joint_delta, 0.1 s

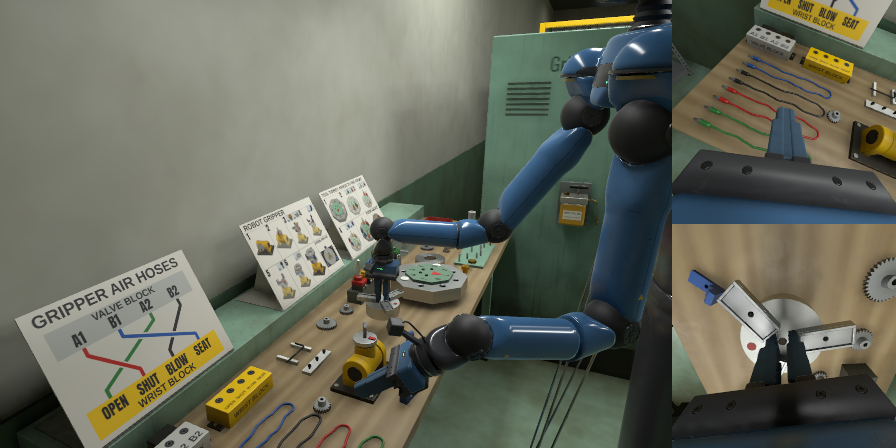R joints -7 28 66 0 -94 102, 598 -157 912, 0 0 -100, 100 -9 0, 14. L joints 33 -4 107 29 -56 144, 539 404 1000, 82 5 -57, 5 -100 0, 0. Torso joints 793. Base. Camera 388 1111 1542, 26 -92 -29, -97 -26 -3

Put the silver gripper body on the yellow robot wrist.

R457516532500452553511 L501499501501500498500 B500500500
